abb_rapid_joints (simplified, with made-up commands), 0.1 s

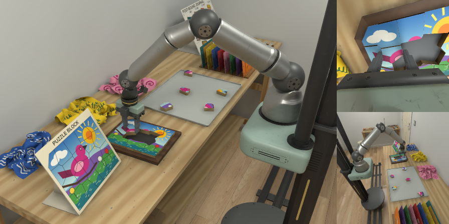R joints -35 52 -13 86 15 44 109, 572 263 836, 0 0 -100, -100 6 0, 50. Torso joints 542. Base. Camera -132 1209 1651, 41 -74 -53, -87 -49 1
MoveAbsJ [-34.7,52.5,-12.9,85.5,15.0,43.7,109.2], v10, fine, tool0;
g_MoveTo 49.8;
Set_torso [542.0];
Set_base [0.0,0.0,0.0];

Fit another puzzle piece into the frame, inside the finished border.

g_MoveTo 63.8;
